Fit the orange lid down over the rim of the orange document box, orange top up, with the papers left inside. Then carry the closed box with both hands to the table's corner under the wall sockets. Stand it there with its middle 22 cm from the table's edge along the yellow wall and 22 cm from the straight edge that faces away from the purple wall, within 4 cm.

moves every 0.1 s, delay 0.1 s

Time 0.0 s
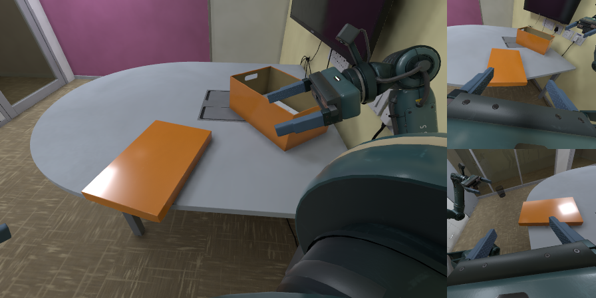C541 R522555336408540504505502600110e592594295 L419564290548531582585505448110e406603196

hold
R500502500 L500503500
R500509500e500509500 L500509500e500509500
R500517500e500518500 L500517500e500518501
R500524500e500523499 L500524500e501523500
R500526500e499524497 L500526500e502523498
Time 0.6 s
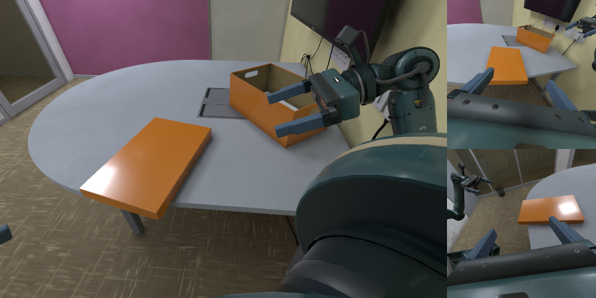C541 R522555336408540504505502600110e592593295 L419564290548531582585505448110e406602196

R500525500e499523498 L500524500e501522498
R500522500e500522500 L500522500e500521499
R500520500e500521501 L500520500e499521500
R500520500e500521501 L500520500e499521501
R500516500e501518504 L500516500e498519503
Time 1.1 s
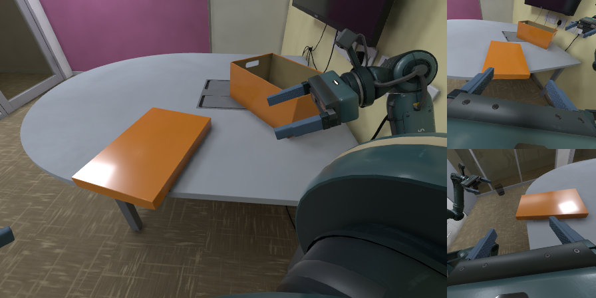C541 R522556336408540504505502600110e591594294 L419565290548531582585505448110e407602195

R500509500e502511505 L500509500e497513503
hold
hold
hold
hold
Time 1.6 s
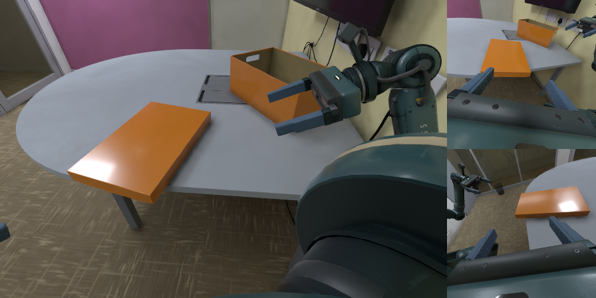C541 R522555336408540504505502600110e592593296 L419563290548531582585505448110e406603196

R498512504500501499460 L498503505499500502460
R497524508499503498460 L496505511498499505460
R495537513498504497460 L492507518496498507460
R494546516498505496460 L490508523495498509460
R491553520498507495465 L489510527495498511460
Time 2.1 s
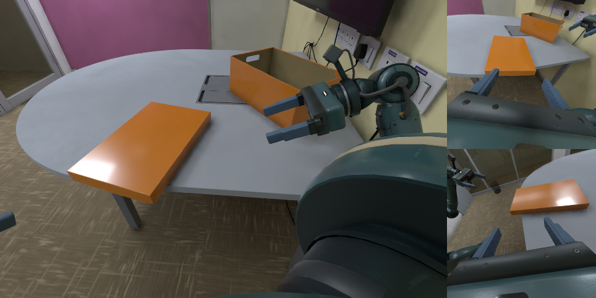C541 R521566340410543507509504600086e591597292 L417566296544538581586509449086e403601199

R489553522498508495500 L488511529495498512460
R485551525497509493500 L486512532494498513460
R480547529497511492500 L484513536492497514460e493483531
R475538532496513491500 L482515539492496516460e495481534
R472531533496514490500 L481515542492497517460e496479536
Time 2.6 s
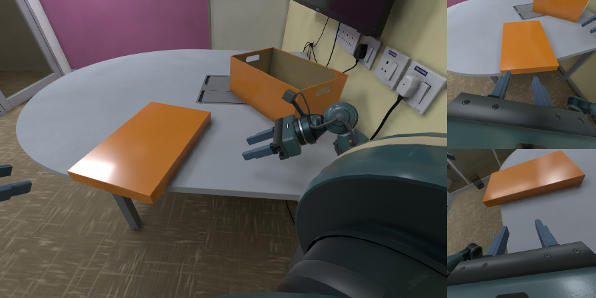C541 R512592353417553518526506596056e587602286 L409572313530556577584523451041e398593212

R470519531496515489500 L481515542491497518464
R469508528495516489500e485493541 L481514541492496518500
R470497524495517489500e480490545 L481514540492496517500
R472490520495517489500e476487547 L482514539492497516500
R475483514496517489500e472484546 L483512537493497516500
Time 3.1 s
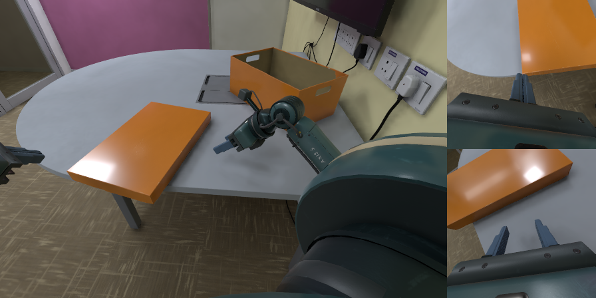C541 R496599367437570533552507585056e580599304 L399580335505573568577541451000e397580231

R479480508496516489500 L484511534494497515500
R483479504496514490500 L485511531494497513500
R486484502496513492500 L488512527495498511500
R488496500497510494500e480489519 L492519520496498509500
R490509499498507495500e492491511 L496527514497499506500
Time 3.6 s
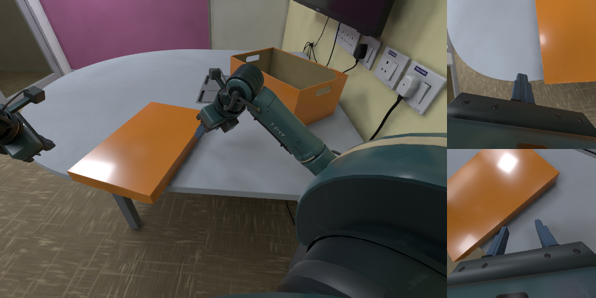C541 R486590370460582541573502568056e564591324 L391586351484579559568552449000e403568247

R494518501499504497500e501497502 L500527507499499503500
R496519501 L502522502
R499512500 L501512500
hold
hold
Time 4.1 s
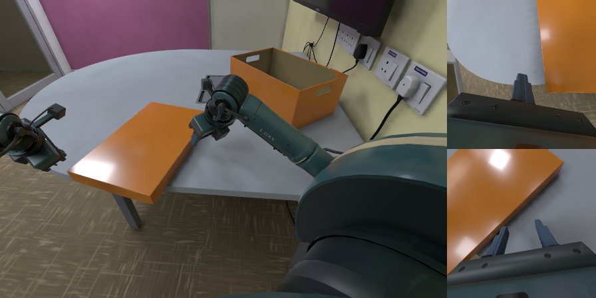C541 R483597370465584542576500565056e563590326 L391596354480579558567554449000e406570249

R500500500
R500502500 L501502499
R499511500 L501511499
R498520499 L501520498
R495524500 L504524497
R491521503500499500500 L507520494
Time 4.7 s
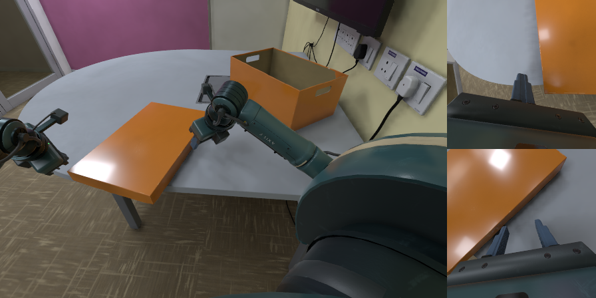C541 R483601370465584542576500565056e564591324 L391601353480579558567554449000e407572248

R488512510 L511512489
R487504518500500500500 L511505483e496517485
R485500526 L511502476
R483500531 L513502471
R481500533500499500500 L515501469
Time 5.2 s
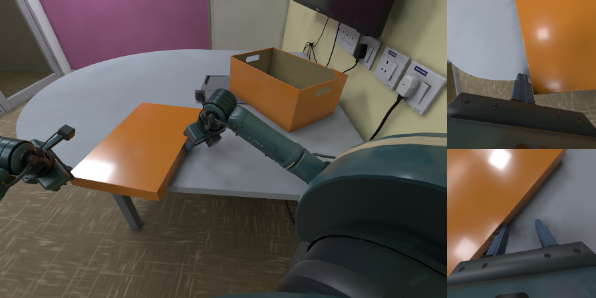C541 R477607377465584541576500565055e558592326 L396606346480579558567554449000e405580241

R479499533 L517500470
R475499531500498501500 L519500473500501500500
R472499528500497501500 L521500475500502500500
R470499525501497500500 L523501477499503500500
R468499522501497500500 L524500480499503500500e502510488
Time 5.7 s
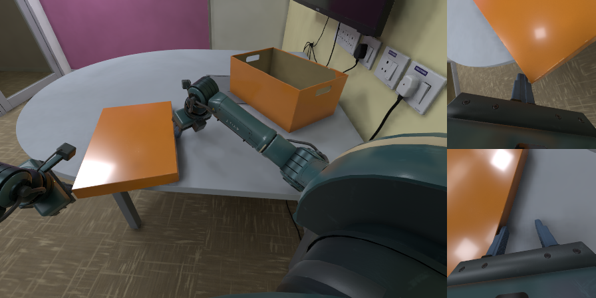C541 R465607394463584539574501568056e543587332 L405606331481579558566554448000e401587229

R465499519500497500500 L525500482500503500500
R464499517500496501500 L525500484500504500500
R465500513501496501500 L524501487500504500500
R468500509501496500500 L522500490500504500500
R470499505500496500500 L520500492500503499500
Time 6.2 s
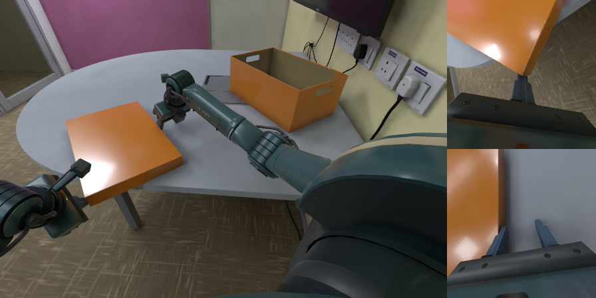C541 R447607403461584537569500572055e524579335 L418607322484579559562555444000e402592224

R474498504500497500500 L517500493499503499500
R484497504 L511497493
R493494506 L504494494500502500500
R503486507 L497487495
R507480506 L495479496500500500500
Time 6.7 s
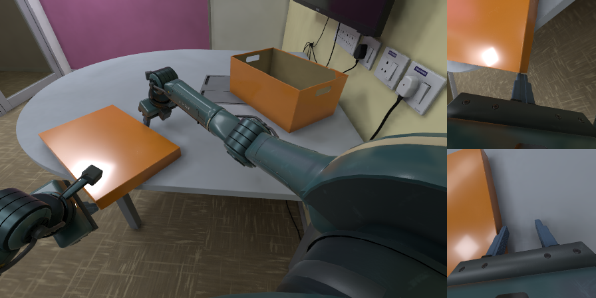C541 R436606406460584536566500575056e512571335 L425605318487579559560554441000e402593223

R508477505 L495477497
R506481503 L496481499
R503489502 L497489500
R501496501
L500500500
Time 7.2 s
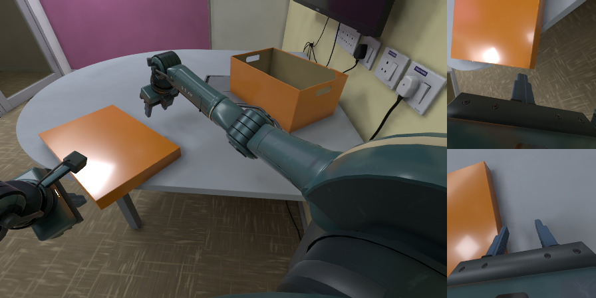C541 R439597408459584536566500575056e514567337 L423596316487579560560554441000e400589225

hold
R502499500 L500500500
R509494500499501500500 L497500502501503501500
R518488501499502499500 L493499505503507503500e497501494
R529480503498503499500 L488498508504511504500
R537475503497503498500 L486498509505515505500
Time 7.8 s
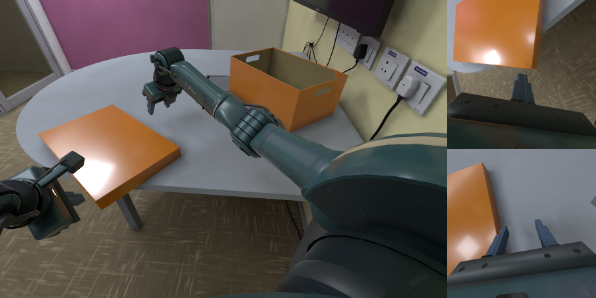C541 R443594408461585536567500574056e517567338 L422596317489578562556556439000e399588224

R543471504497504498500 L484496511505517506500
R545471504497504498500 L484497511505517506500
R546473506497504498500 L483497511506517506500
R546476506497504497500 L483497510506517507500
R546477506497504497500 L484497510506517507500
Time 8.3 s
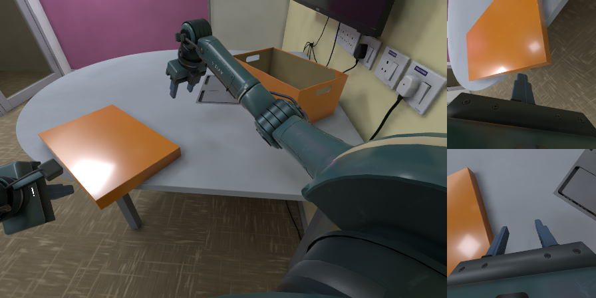C541 R465580411466587534572501569056e530564343 L414594323500571570530567432000e394585218

R547479506497504498500 L485498510505518506500
R547480506497504498500 L484498510505518506500
R547482507497504498500 L484497510506517506500
R548484508497504498500 L484497510506517506500
R549485508497504497500 L484497510505518507500
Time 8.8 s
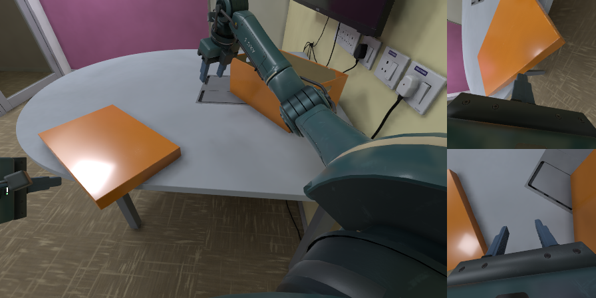C541 R490569415472590532577501564056e543558345 L405593328516565574500575434000e390581216

R550487508497504497500 L485498509505518507500
R550488509497504498500 L485498509506517507500e503498511
R551490510497504498500 L485498509506517506500
R550491510497504497500 L485499509505517506500
R546494509497504497500 L486498508505516506500
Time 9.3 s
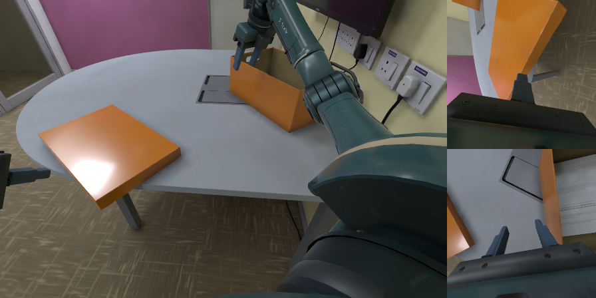C541 R516562420478593529582501558056e553550345 L397591333532560573472580447000e390578221

R540497509498503498500 L488498507504514506500
R533505510499503499500 L489498506504512505500
R526513510499502499500 L492499505503510504500
R514517509499501499500 L495500503502506502500
R503517507 L498500501
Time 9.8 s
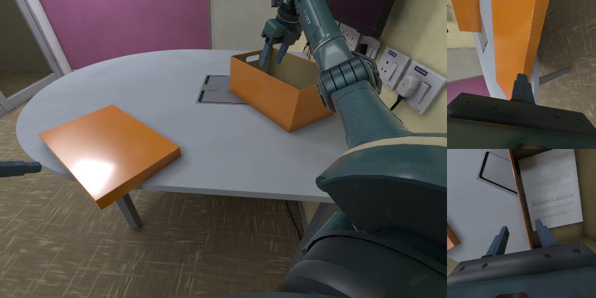C541 R536562425483595527585500553056e557544345 L390590337544558569454580462000e392573230

R498511503
hold
hold
R500499500
R500501501500500500475
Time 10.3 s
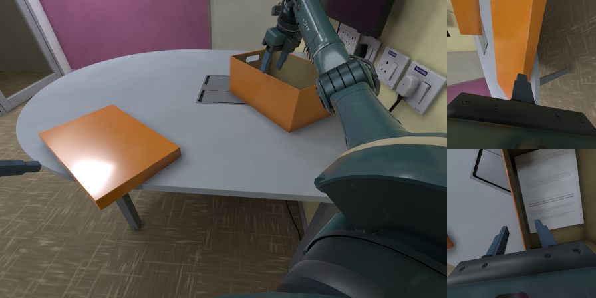C541 R537567427483595526585500553056e557545345 L390590337545558568452580464000e392572230

R499508503
R498516505
R497524507
R496527508
R496523506
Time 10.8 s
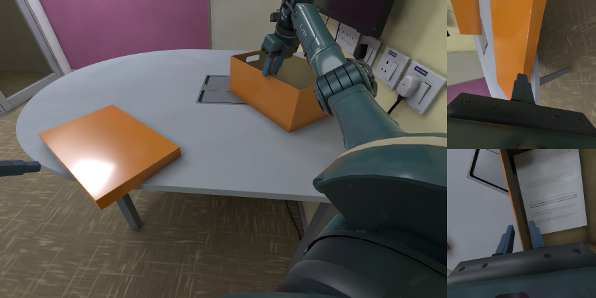C541 R536573429483595526585500553031e556547345 L390590337545558568452580463000e392572230

R498516504
R500508503
R500503501500501500500
hold
hold
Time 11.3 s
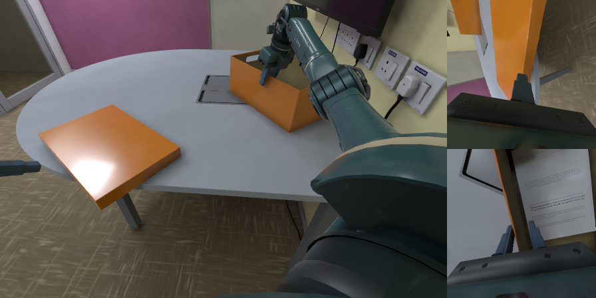C541 R535581431483595526585500553031e554549345 L390590337545558568452580463000e392572230

R500499500500500500470
R500499499
hold
R500500499
R500501499
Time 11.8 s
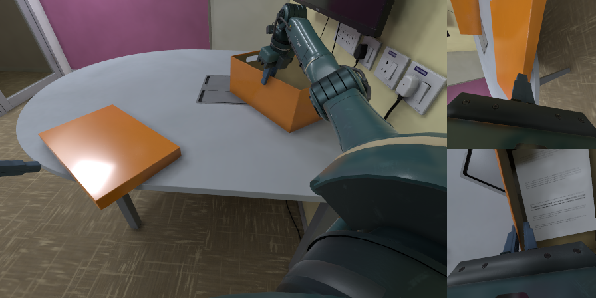C541 R534580431483595526585500553007e555549345 L390590337545558568452580463000e392572230

R500501497e501507499
R498501490500499500500
R495500482500497500500
R490499469500495500500 L500500499500500499500
R486498458499492500500 L500500499
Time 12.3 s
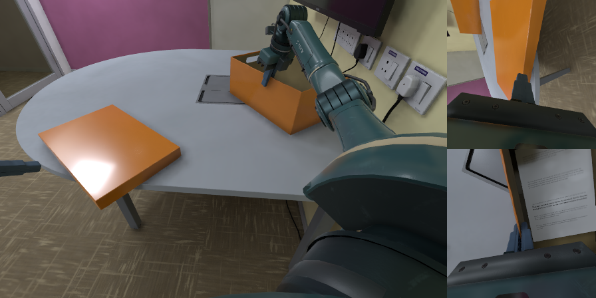C541 R533580425483595527583500555003e559554343 L390590337545558568452580463000e392572230

R484497452499491500500 L501500499499500498500
R484496452500491500500
R484496452500490500500 L500499500500500498500
R484496454500490500500e529497485
R483497453501490500500 L500500500500500498500
